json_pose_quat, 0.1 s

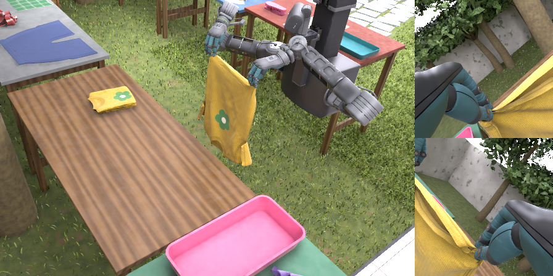R 455 -221 496, 34 20 -92, 78 48 40, 0, tips 15 37 125, 21 51 126, 4 52 127, -12 47 121. L 443 56 495, 38 -7 -92, -90 19 -38, 0, tips 16 -40 125, 21 -51 126, 9 -53 126, -12 -47 122. Base. Camera 1397 1104 1335, -45 -63 -63, -84 54 6
{"right": {"position": [0.455, -0.221, 0.496], "rotation": [0.100, 0.479, 0.854, 0.176], "gripper": 0.000, "thumb": [0.015, 0.037, 0.125], "index": [0.021, 0.051, 0.126], "middle": [0.004, 0.052, 0.127], "ring": [-0.012, 0.047, 0.121]}, "left": {"position": [0.443, 0.056, 0.495], "rotation": [0.125, -0.617, 0.762, -0.150], "gripper": 0.000, "thumb": [0.016, -0.040, 0.125], "index": [0.021, -0.051, 0.126], "middle": [0.009, -0.053, 0.126], "ring": [-0.012, -0.047, 0.122]}, "base": [0.000, 0.000, 0.000]}

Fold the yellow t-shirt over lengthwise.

{"right": {"position": [0.453, -0.217, 0.478], "rotation": [0.087, 0.487, 0.855, 0.157], "thumb": [0.021, 0.083, 0.099], "index": [0.018, 0.023, 0.111], "middle": [0.005, 0.036, 0.118], "ring": [-0.012, 0.048, 0.122]}, "left": {"position": [0.441, 0.060, 0.477], "rotation": [0.109, -0.614, 0.770, -0.134], "thumb": [0.022, -0.084, 0.098], "index": [0.018, -0.024, 0.111], "middle": [0.005, -0.039, 0.118], "ring": [-0.012, -0.048, 0.122]}}
